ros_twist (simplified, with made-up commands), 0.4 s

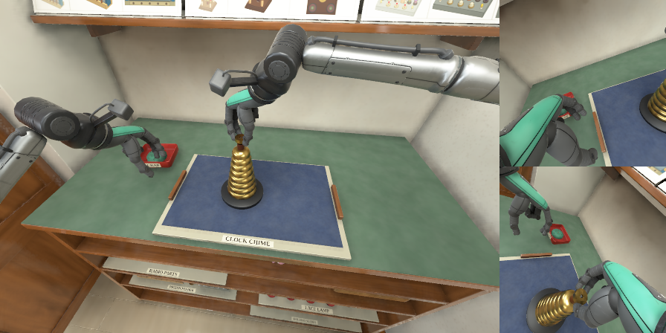R 557 -5 215, -1 0 -100, 85 53 -1, 20, tips 14 30 124, 25 64 125, 6 65 125, -10 41 59, -21 40 54. L 553 221 147, -1 -29 -96, -100 0 1, 59, tips 15 -10 124, 24 -84 126, 6 -84 125, -10 -40 66, -21 -39 59. Base. Camera 163 -4 483, 73 -4 -68, -5 -100 1

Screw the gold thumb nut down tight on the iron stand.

right_twist: {linear: {x: -0.003, y: -0.001, z: 0.002}, angular: {x: -0.02, y: 0.00, z: -2.06}}
right_gripper: {position: 0.006}
right_thumb: {thumb_x: 0.001, thumb_y: -0.009, thumb_z: 0.005}
right_index: {index_x: 0.001, index_y: 0.003, index_z: 0.002}
right_middle: {middle_x: 0.000, middle_y: 0.000, middle_z: 0.000}
right_ring: {ring_x: 0.000, ring_y: 0.001, ring_z: -0.003}
right_little: {little_x: 0.000, little_y: 0.000, little_z: -0.002}
left_twist: {linear: {x: 0.000, y: 0.000, z: 0.000}, angular: {x: 0.00, y: 0.00, z: 0.00}}
left_gripper: {position: 0.059}
left_thumb: {thumb_x: 0.000, thumb_y: 0.000, thumb_z: 0.000}
left_index: {index_x: 0.000, index_y: 0.000, index_z: 0.000}
left_middle: {middle_x: 0.000, middle_y: 0.000, middle_z: 0.000}
left_ring: {ring_x: 0.000, ring_y: 0.000, ring_z: 0.000}
left_little: {little_x: 0.000, little_y: 0.000, little_z: 0.000}
cmd_vel: {linear: {x: 0.000, y: 0.000}, angular: {z: 0.000}}
